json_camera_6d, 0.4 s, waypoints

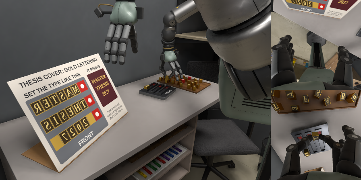R 188 -85 1178, 5 94 35, 73 21 -65, 13, tips 0 -17 144, 23 78 145, 0 14 146, -23 78 145. L -30 -114 624, -1 92 38, 38 -35 85, 126, tips 0 76 145, 23 -74 147, 0 -74 147, -23 -74 147. Base. Camera 1316, 1 -92 -39
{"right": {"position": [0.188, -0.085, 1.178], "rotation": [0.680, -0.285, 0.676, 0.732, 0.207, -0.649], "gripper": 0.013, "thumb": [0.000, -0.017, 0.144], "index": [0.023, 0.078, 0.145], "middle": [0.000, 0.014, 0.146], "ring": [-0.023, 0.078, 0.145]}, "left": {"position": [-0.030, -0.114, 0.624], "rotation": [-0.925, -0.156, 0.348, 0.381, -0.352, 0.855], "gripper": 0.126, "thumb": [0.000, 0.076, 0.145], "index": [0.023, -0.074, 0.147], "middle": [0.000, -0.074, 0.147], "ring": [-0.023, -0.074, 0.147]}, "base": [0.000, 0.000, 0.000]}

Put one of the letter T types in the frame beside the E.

{"right": {"position": [0.097, -0.069, 1.155], "rotation": [0.564, -0.319, 0.762, 0.825, 0.167, -0.540], "gripper": 0.000, "thumb": [0.000, -0.003, 0.138], "index": [0.023, 0.078, 0.145], "middle": [0.000, -0.006, 0.137], "ring": [-0.023, 0.077, 0.145]}, "left": {"position": [-0.030, -0.114, 0.624], "rotation": [-0.925, -0.156, 0.347, 0.381, -0.354, 0.854], "gripper": 0.126, "thumb": [0.000, 0.076, 0.145], "index": [0.023, -0.074, 0.147], "middle": [0.000, -0.074, 0.147], "ring": [-0.023, -0.074, 0.147]}, "base": [0.000, 0.000, 0.001]}
